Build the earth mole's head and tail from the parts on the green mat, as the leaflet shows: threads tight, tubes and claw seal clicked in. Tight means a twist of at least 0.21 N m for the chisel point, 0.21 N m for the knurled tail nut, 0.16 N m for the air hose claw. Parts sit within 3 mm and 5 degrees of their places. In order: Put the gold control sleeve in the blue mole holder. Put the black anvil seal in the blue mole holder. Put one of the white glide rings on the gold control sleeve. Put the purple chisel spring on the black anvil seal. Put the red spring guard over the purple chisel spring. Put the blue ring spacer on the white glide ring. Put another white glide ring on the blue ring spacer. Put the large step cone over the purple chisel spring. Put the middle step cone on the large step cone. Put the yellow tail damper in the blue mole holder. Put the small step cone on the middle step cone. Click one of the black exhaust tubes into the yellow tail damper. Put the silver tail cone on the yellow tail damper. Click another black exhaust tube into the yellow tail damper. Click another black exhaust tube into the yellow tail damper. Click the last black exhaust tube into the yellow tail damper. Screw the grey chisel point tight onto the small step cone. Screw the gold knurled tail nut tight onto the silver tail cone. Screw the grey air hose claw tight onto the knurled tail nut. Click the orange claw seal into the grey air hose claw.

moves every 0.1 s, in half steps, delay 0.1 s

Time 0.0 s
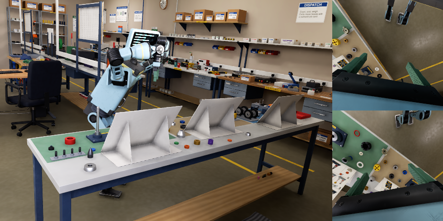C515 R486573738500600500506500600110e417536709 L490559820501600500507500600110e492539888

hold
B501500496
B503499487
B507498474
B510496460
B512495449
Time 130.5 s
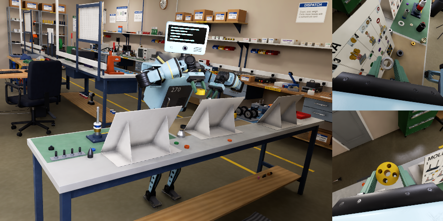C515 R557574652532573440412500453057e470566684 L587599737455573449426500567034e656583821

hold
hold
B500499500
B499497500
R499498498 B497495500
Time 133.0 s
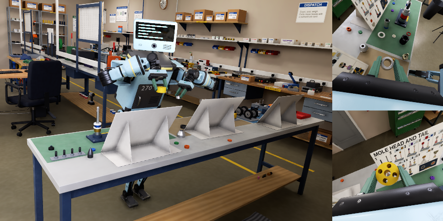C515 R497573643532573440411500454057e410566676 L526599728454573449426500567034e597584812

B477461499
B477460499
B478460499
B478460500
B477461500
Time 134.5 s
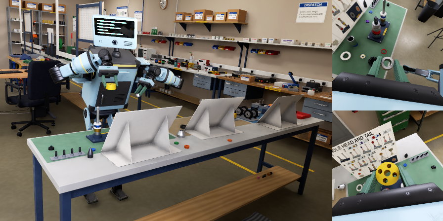C515 R423573633531573439411500455057e335566666 L454599718454573450427500568034e523584801

B486475499
B486477500
B487479500
B489481500
B491483499
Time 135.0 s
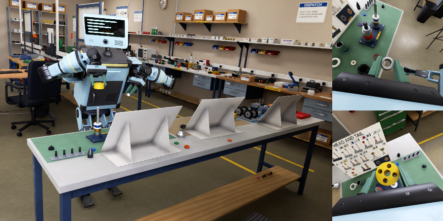C515 R409573632531573439411500455057e322566665 L440599716454573450427500568034e511584800

B492485500
B493487500
B494490500
B495493500
B497495500
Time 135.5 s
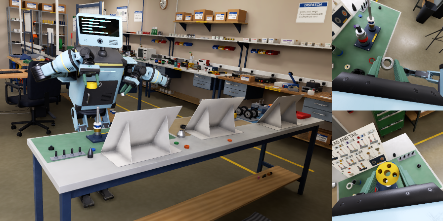C515 R400573630531573439411500455057e314566664 L431598715454573450427500568034e502584798

hold
hold
hold
hold
hold
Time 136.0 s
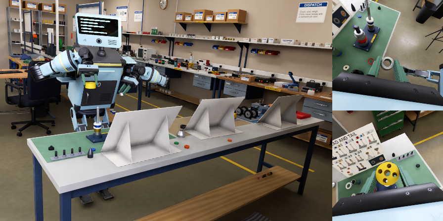C515 R399573630531573439411500455057e312566664 L430599715454573450427500568034e501584798

hold
hold
hold
R497516511500488500500
R495536524500474500500
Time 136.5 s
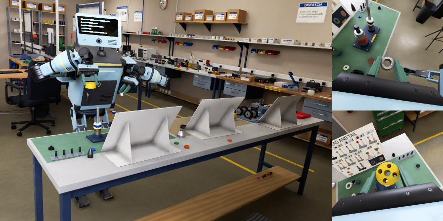C515 R399574630532573440411500454057e312566664 L430599715454573450427500568034e501584798

R492556534500460500500
R489568543500450500500
R486576549500446500500
R487574551500446500500
R489560541500456500500
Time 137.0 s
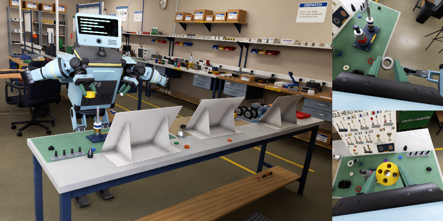C515 R396591641553573458438500422057e296575667 L429599715454573450427500568034e501584798

R493542529500468500500
R497522515500482500500
hold
hold
hold
R519502489
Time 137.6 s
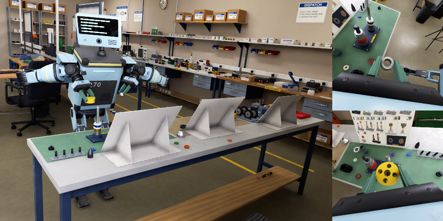C515 R395599647561573469455500411057e287578671 L429599715454573450427500568034e501584798

R541502475
R558504465e559504478
R562506463500498500500
R544512476
R517524490
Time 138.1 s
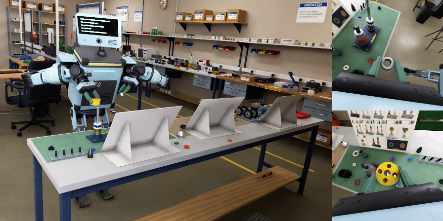C515 R406600640561573470456500410057e299579667 L429598715454573450427500568034e501584798

R502534499
R500546500
R498578501
R498614501
R500630500
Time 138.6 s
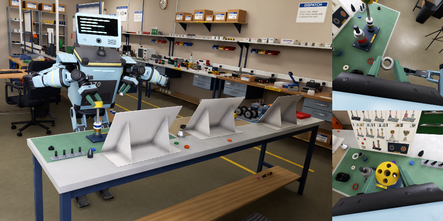C515 R408608638564569467456499410057e299585668 L429598716454573450427500568034e500584798

R497602502
R497550502
R498534501e497504502
R498520501e496498500
hold
